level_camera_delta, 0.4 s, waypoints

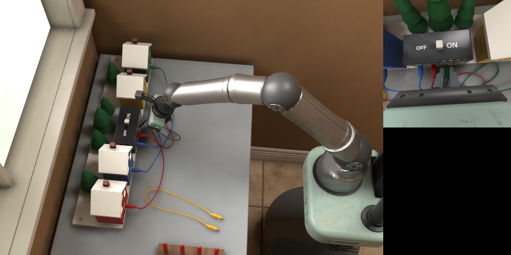R -160 1384 840, -49 87 5, 9 0 100, 11. Camera 1441, 0 86 51, 100 0 0

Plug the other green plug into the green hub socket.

R489500501500500501489
